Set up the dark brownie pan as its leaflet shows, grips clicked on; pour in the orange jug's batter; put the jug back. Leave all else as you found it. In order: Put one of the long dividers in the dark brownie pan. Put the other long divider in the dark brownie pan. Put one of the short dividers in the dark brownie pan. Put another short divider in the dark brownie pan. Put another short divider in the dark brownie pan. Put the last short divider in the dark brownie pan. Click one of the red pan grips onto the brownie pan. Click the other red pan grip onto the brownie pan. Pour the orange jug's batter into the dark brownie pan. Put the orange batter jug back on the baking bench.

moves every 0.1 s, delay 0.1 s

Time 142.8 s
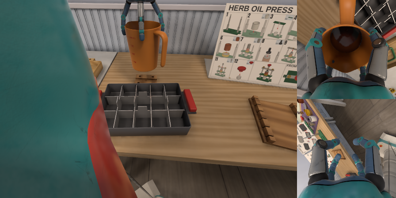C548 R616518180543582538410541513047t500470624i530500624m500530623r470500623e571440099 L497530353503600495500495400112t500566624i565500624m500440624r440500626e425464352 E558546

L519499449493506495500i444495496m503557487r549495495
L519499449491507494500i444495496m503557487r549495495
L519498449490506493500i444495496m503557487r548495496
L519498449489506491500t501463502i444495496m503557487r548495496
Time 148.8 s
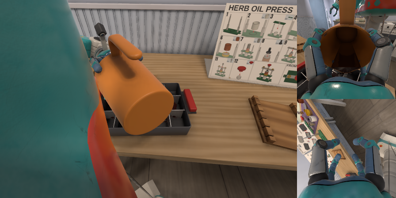C547 R616518180543582538410541514047t500470624i530500624m500530623r470500623e571440099 L485542304551496414438429466110t500564622i564500623m500440623r441500625e401510318 E558546

L500499500
hold
hold
L500499500
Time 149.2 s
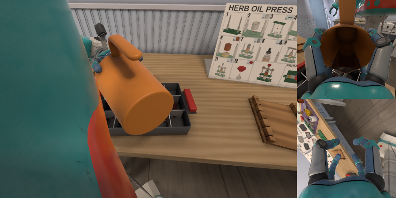C547 R616518180543582538410541514047t500470624i530500624m500530623r470500623e571440099 L485542304551496414438429466110t500564622i564500623m500440623r441500625e401510319 E558546

hold
hold
hold
hold
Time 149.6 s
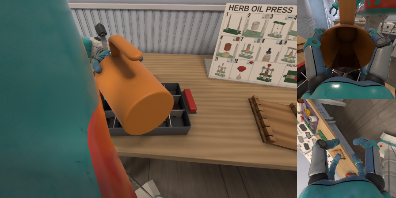C547 R616518180543582538410541514047t500470624i530500624m500530623r470500623e571440099 L485542305551496414438429466110t500564622i564500623m500440623r441500625e401511319 E558546

hold
hold
L505499498498500498500
L511499497496500497500
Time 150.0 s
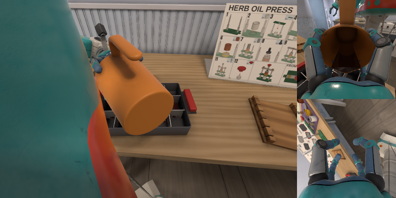C547 R616518180543582538410541514047t500470624i530500624m500530623r470500623e571440099 L485542305551496414438429466110t500564622i564500623m500440623r441500625e401511318 E558546

L515498497495500497500
L516498498495500497500
L517499499495500497500
L517499501494499497500
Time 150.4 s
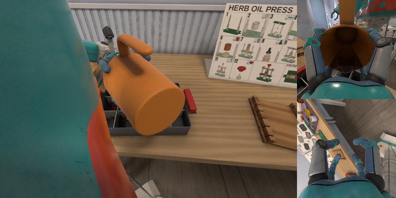C547 R616518180543582538410541513047t500470624i530500624m500530623r470500623e571440099 L492542303551488415435430471110t500564622i564500623m500440623r441500625e407517318 E558546

L517499504494499497500
L516498506495500497500
L514495509495500496500
L511491511494500496500
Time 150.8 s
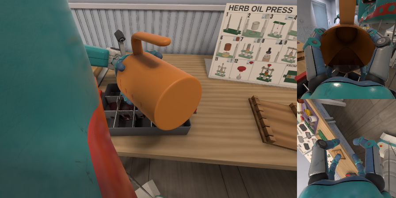C547 R616518180543582538410541514047t500470624i530500624m500530623r470500623e571440099 L499541306550479416432431476110t500564622i564500623m500440623r441500625e415522319 E558546

L507489511494500497500
L504488511495500497500
L500488511494500496500
L497488511494500496500
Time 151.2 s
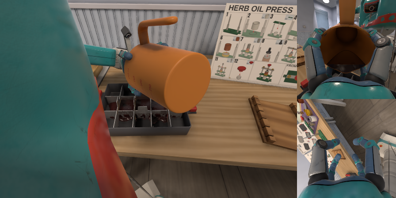C547 R616518180543582538410541514047t500470624i530500624m500530623r470500623e571440099 L502537310549471418429432481110t500564622i564500623m500440623r441500625e418523320 E558546

L495488510494500496500
L492488509494500496500e499498502
L490488508493499496500
L488488507493499496500
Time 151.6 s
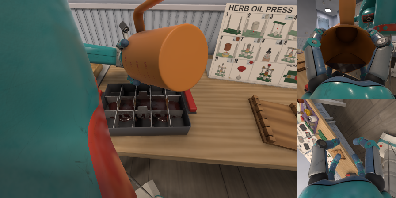C547 R616518180543582538410541514047t500470624i530500624m500530623r470500623e571440099 L499532315547460421425435488110t500564622i564500623m500440623r441500625e418523320 E558546

L487488505493500496500
L487489503494500496500
L491492501
L497496500498500499500
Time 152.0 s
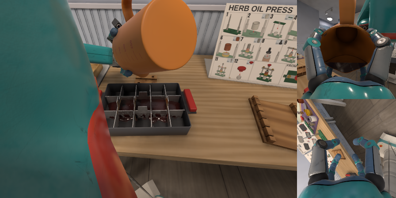C547 R616518180543582538410541513047t500470624i530500624m500530623r470500623e571440099 L494528317545450426421439493110t500564622i564500623m500440623r441500625e415523319 E558546

L500498500
hold
hold
hold
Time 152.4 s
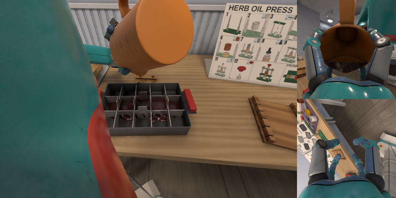C547 R616518180543582538410541513047t500470624i530500624m500530623r470500623e571440099 L494527317545450426421439494110t500564622i564500623m500440623r441500625e416523319 E558546

hold
hold
hold
hold
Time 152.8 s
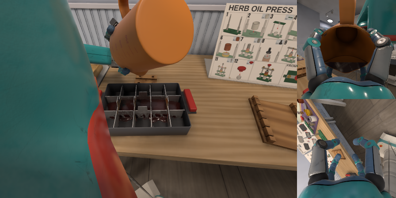C547 R616518180543582538410541514047t500470624i530500624m500530623r470500623e571440099 L494527317545450426421439494110t500564622i564500623m500440623r441500625e416523319 E558546

hold
hold
hold
hold
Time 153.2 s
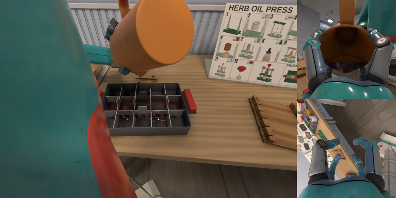C547 R616518180543582538410541514047t500470624i530500624m500530623r470500623e571440099 L494527317545450426421439494110t500564622i564500623m500440623r441500625e416523319 E558546

hold
hold
hold
hold
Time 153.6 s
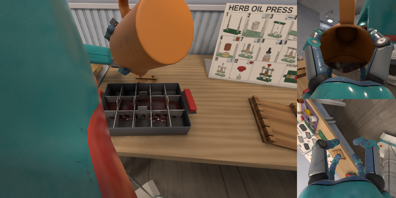C547 R616518180543582538410541514047t500470624i530500624m500530623r470500623e571440099 L494527317545450426421439494110t500564622i564500623m500440623r441500625e416523319 E558546

hold
hold
hold
hold
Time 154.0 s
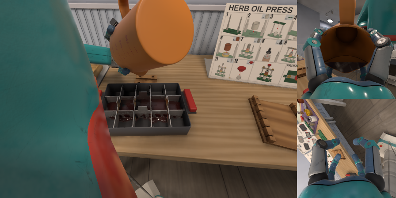C547 R616518180543582538410541514047t500470624i530500624m500530623r470500623e571440099 L494527317545450426421439494110t500564622i564500623m500440623r441500625e416523319 E558546

hold
hold
L499498499
hold
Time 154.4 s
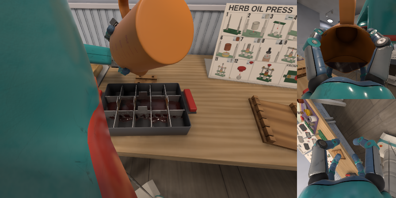C547 R616518180543582538410541514047t500470624i530500624m500530623r470500623e571440099 L494527317545450426421439494110t500564622i564500623m500440623r441500625e416523318 E558546

hold
hold
L501504498504500502500
L502511496507500504500
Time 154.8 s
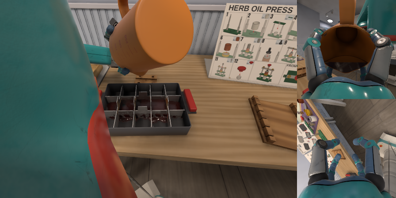C547 R616518180543582538410541514047t500470624i530500624m500530623r470500623e571440099 L493528317545450426421439494110t500564622i564500623m500440623r441500625e415522319 E558546

L504518493511501506500
L505521492514501508500
L505519491515500509500
L505514490515500509500
